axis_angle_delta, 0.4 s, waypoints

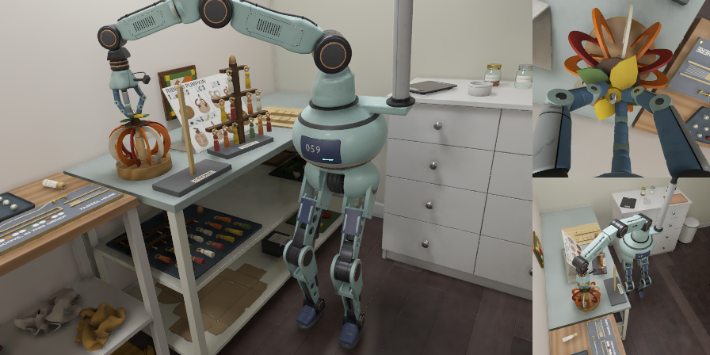R 342 -582 977, -4 -1 -100, 98 -22 -3, 13, tips 0 -27 146, 7 4 146, -8 5 146. Base. Camera 1178 566 1283, -75 -53 -40, -55 83 -7

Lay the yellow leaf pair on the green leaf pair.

position: 0.0 0.0 0.0; gripper: 1.6; thumb: 0.0 -0.2 0.0; index: 0.2 0.1 0.0; middle: -0.2 0.1 0.0
base: 0.0 0.0 0.0
